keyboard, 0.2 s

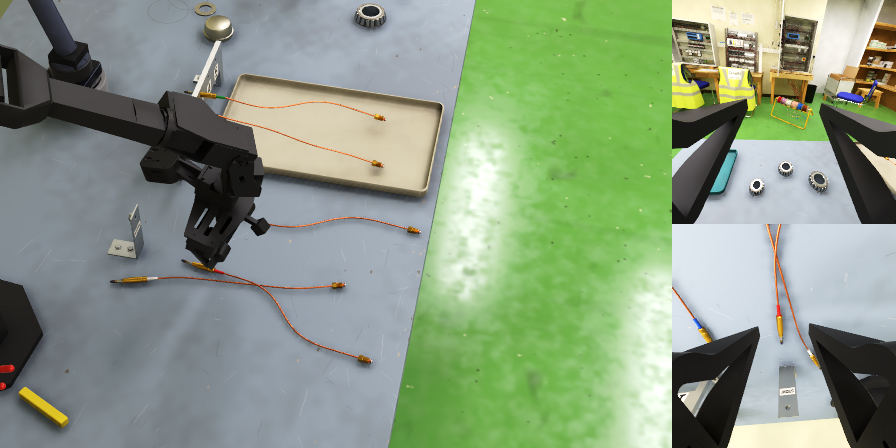R -134 1113 974, -20 98 7, -35 0 -94, 45. L 16 899 1704, 96 0 -28, -28 -4 -96, 66. Camera 1169, 2 74 68, 100 -2 0

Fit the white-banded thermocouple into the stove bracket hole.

R> a1 f2 w1
